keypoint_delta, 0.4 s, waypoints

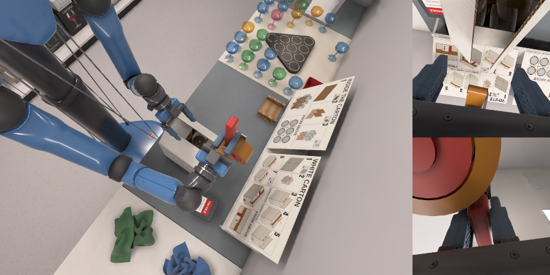R 117 539 198, 55 -13 82, -81 12 57, 26. L -32 738 288, 58 70 -41, 57 0 82, 89. Base. Camera 1105, 7 94 32, 100 -7 0

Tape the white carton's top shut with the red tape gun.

R560556461480509515523500485 L519539491481513499497515522
